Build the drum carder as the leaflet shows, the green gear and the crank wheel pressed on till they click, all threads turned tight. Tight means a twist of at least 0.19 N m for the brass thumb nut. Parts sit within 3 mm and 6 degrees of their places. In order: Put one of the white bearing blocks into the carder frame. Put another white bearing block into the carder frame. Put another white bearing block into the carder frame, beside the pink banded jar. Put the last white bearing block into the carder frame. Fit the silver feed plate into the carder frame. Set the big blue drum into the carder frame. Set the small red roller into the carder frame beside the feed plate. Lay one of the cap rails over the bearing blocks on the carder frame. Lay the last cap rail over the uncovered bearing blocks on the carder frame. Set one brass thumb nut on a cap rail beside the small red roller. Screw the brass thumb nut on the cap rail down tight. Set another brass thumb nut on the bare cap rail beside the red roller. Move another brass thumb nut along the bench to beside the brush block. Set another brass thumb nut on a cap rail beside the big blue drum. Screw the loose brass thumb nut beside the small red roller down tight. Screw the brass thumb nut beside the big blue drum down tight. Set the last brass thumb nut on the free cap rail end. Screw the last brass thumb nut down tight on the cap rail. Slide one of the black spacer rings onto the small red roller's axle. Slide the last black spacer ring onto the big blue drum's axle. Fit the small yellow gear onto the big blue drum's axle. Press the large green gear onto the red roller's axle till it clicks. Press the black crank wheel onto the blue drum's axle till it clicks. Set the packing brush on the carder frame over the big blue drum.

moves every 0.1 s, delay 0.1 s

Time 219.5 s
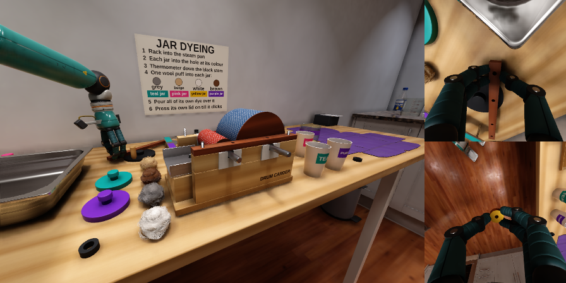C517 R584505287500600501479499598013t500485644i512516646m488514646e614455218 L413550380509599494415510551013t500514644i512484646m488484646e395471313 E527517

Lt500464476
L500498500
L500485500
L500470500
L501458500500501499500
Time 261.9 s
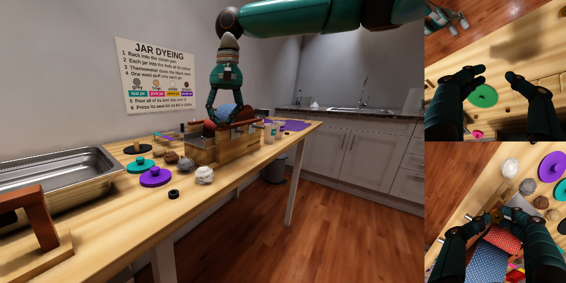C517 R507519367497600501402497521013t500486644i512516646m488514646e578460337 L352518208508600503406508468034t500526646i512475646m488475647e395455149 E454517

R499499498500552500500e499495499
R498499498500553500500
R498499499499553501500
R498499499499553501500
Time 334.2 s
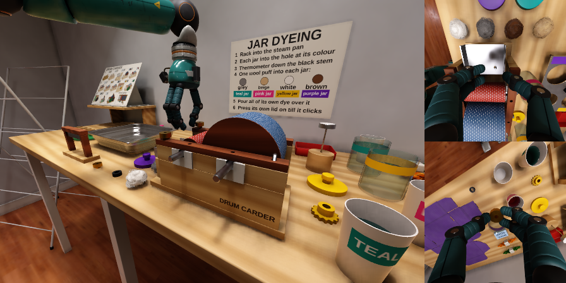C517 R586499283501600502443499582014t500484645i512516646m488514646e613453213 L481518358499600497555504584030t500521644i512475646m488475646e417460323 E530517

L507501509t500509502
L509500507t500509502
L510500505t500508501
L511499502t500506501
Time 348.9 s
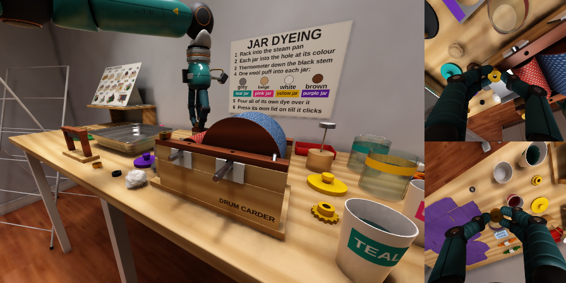C517 R586499283501600502443499582014t500484645i512516646m488514646e613453213 L489519363499600503512503401012t500516644i512488646m488487646e424463325 E530517

L498499501500549500500
L498499501501549500500
L498499501500545500500
L499499501500529500500
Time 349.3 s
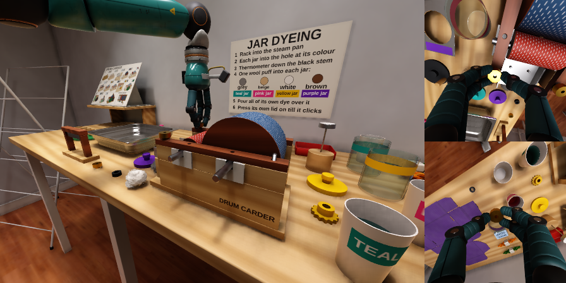C517 R586499283500600502442499582014t500484645i512516646m488514646e613453213 L489519363502600503445503416012t500517644i512488646m488488646e422463325 E530517

hold
hold
L499499501500501500500
hold
R496500501500498500500 Lt500473485i500521489m500520490
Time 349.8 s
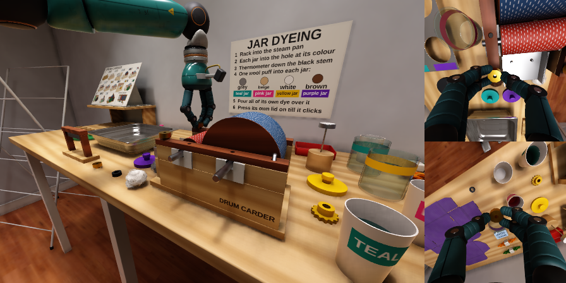C517 R586499283501600502442499582014t500484645i512516646m488514646e613453213 L489519363502600503437503422012t500517644i512488646m488488646e422463325 E530517

R479500507500488500500 Lt500490496i500508497m500507497
R459500514499478500500 Lt500501500i500499500m500499500
R449501518499473500500 Lt500502500i500498500m500498500
R449501518500472501500 L499498501t500503500i500498500m500497500
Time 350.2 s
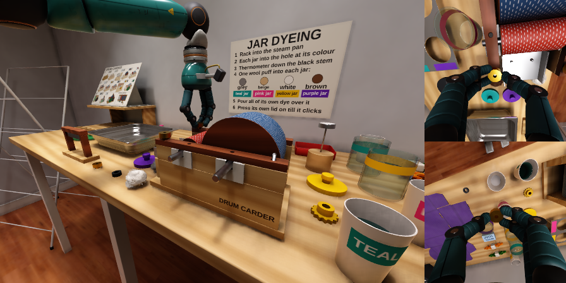C517 R569499289500600501419499559014t500484645i512516646m488514646e608454223 L489519363502600503437503422018t500520645i512485646m488486646e423463325 E530517

R449500517500472501500e478499535 L499490499t500503500i500497500m500496500
R450500517500472501500e475498535 L498482497500499500500t500508500i500490500m500490500
R449500517500471501500e472500535 L491480490500495500500t500507500i500490499
R450502517500472501500e470502534 L483483481499491500500t500503500i500493500
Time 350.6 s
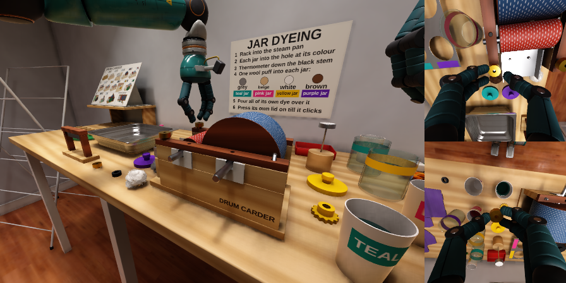C517 R550499295498600500403498525014t500484645i512516646m488514646e598454238 L487513362502600503439503421031t500526645i512478646m488478646e420460324 E530517

R451501517500473501500e468502531 L475487474499488500500
R452504516500474501500e467503529 L472493470499486500500
R455506515501475501500 L481497480499490500500
R459510515501477501500 L493500492
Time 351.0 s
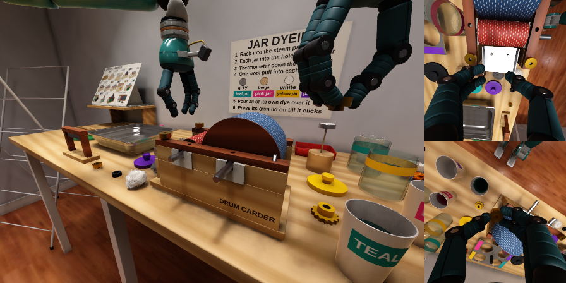C517 R530501303497600499401497486014t500484645i512516646m488514646e584455251 L477509351502600503454503411034t500526645i512475646m488475646e408457320 E530517

R470521512501483501500
R482532507501490501500 L501500501
R493529502
R498519500500499500500
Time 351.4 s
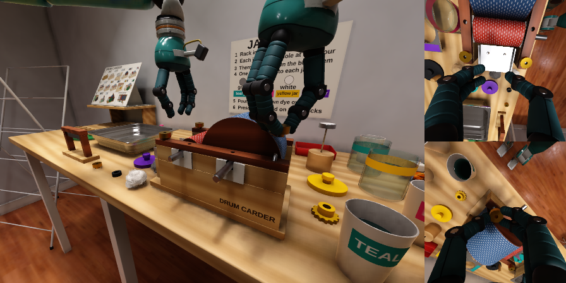C517 R521512306496600499405496469014t500484645i512516646m488514646e578462256 L477509351502600502454502411034t500526645i512475646m488475646e408457320 E530517

R500511500
R500505500
hold
hold
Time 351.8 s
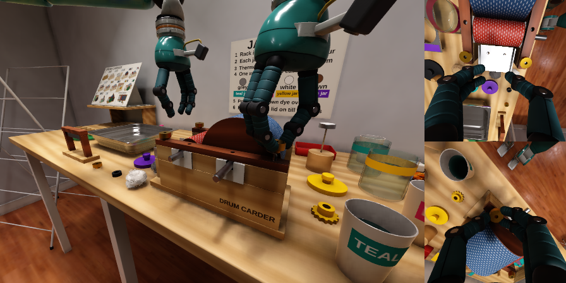C517 R520515306496600499405496469014t500484645i512516646m488514646e578464256 L477509351502600502454503411034t500526645i512475646m488475646e408457320 E530517

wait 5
R500499500
hold
hold
hold
R502501503
R503502506
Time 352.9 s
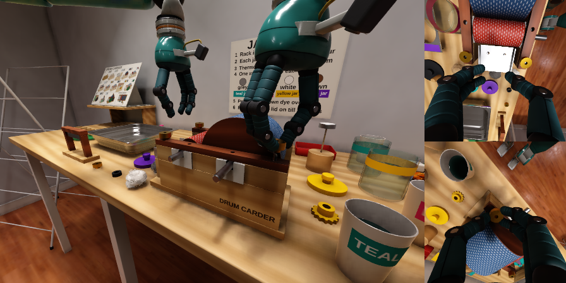C517 R521515307496600499405496469014t500484645i512516646m488514646e578464256 L477509351502600502454503411034t500526645i512475646m488475646e408457320 E530517

R502501505
R501500502
hold
hold
hold
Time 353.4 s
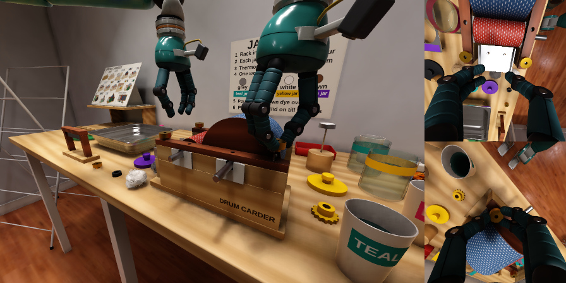C517 R521515308496600499405496469014t500484645i512516646m488514646e577464257 L477509351502600502454503411034t500526645i512475646m488475646e408457320 E530517

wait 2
R500501499
R499503499
R499505500
R499506500
R500505500
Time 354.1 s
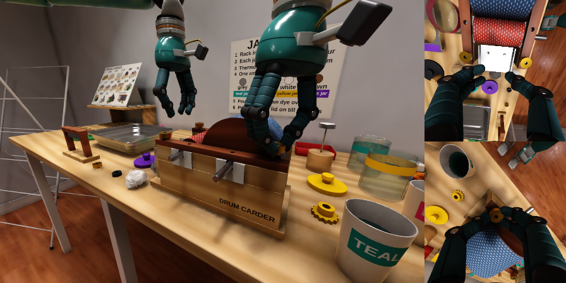C517 R521517307496600499405496469014t500484645i512516646m488514646e577465257 L477509351502600502454503411034t500526645i512475646m488475646e408457320 E530517

R500505500500503500500
R500503500500516500500e502497499
R501502500500528500500i500484493m500491496
R500502500500523500500t500516494i500482493m500489496
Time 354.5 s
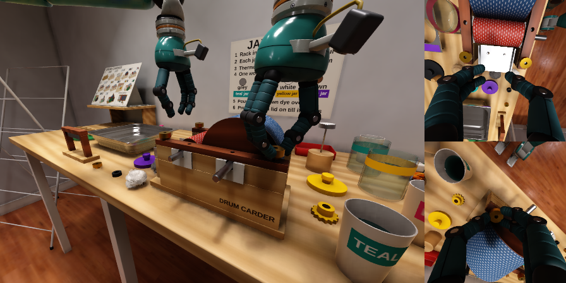C517 R521518307496600500401496490014t500484645i512516646m488514646e578464256 L477509351502600502454502411034t500526645i512475646m488475646e408457320 E530517

Rt500518493i500481492m500488495
Rt500519492i500481491m500487495
hold
Rt500514494i500485494m500491496
Rt500505499i500495499m500497499
Rt500499500i500501500m500501500
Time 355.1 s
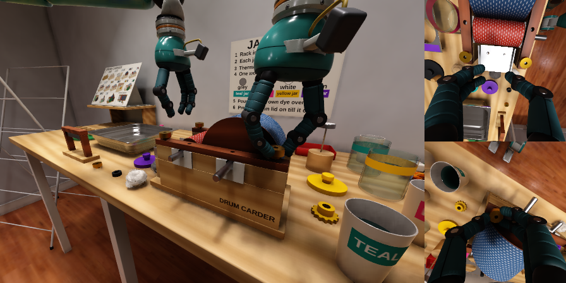C517 R521518307496600500400496498016t500483646i512517646m488514646e578464256 L477509351502600502454503411034t500526645i512475646m488475646e408457320 E530517

Rt500498500i500502500m500502500
Rt500497500i500503500m500503500
Rt500496500i500504500m500504500
Rt500491499i500509500m500509500
Rt500493500m500508501
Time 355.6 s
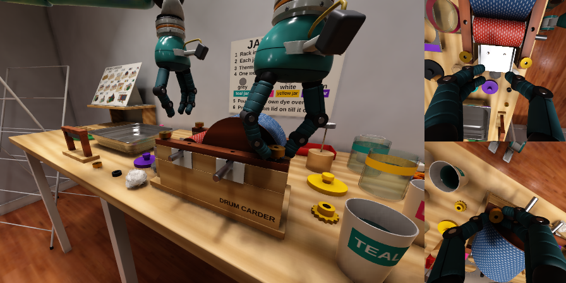C517 R521518307496600500400496498025t500478646i512522646m488518646e578464256 L477509351502600502454503411034t500526645i512475646m488475646e408457320 E530517

Ri500503501
Rt500499500m500503501
L500500500
Rm500501500
Rm500501500
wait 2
R494499500
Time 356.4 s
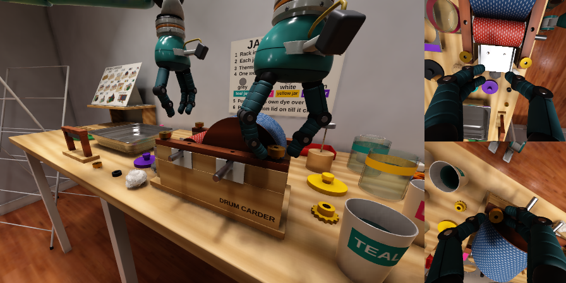C517 R521518307496600500400496498034t500474646i512525647m488525647e578464256 L477509351502600502454503411034t500526645i512475646m488475646e408457320 E530517

R488499500
R490499497
R496500494
R497500492
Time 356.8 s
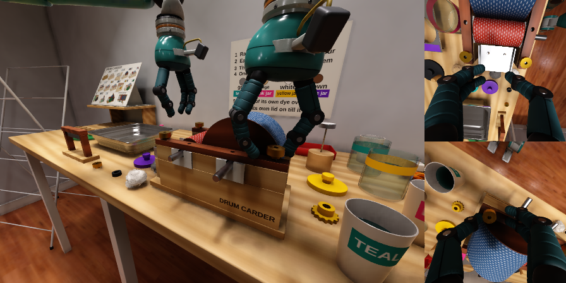C517 R518518306496600500400496498037t500471646i512525647m488525647e577464257 L477509351502600502454503411034t500526645i512475646m488475646e408457320 E530517

R496500492t500504499
R494500492t500505499
R493500493t500506499
R491500495t500507499
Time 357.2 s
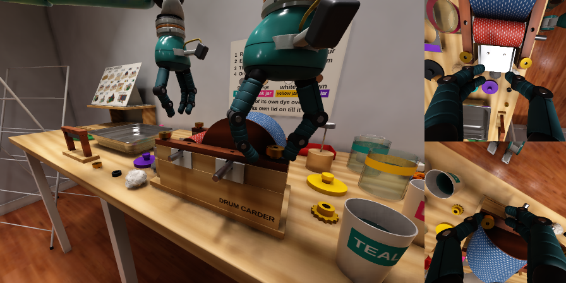C517 R517518303497600500400497498037t500470646i512525647m488525647e577464257 L477509351502600502454503411034t500526645i512475646m488475646e408457320 E530517

R489500498
R489500500t500508498
R489499503
R490499507t500507498
